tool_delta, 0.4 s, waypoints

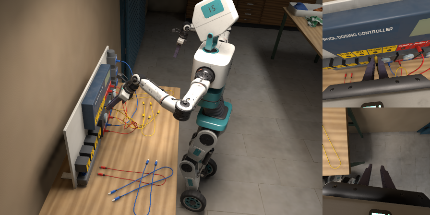R 179 1083 2198, -24 97 6, 26 0 97, 32. L -239 1011 1356, -65 76 5, 8 0 100, 12. Base. Camera 1274, 3 59 80, 100 -6 0

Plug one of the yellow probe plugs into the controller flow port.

L511500510500500500488 B500500500
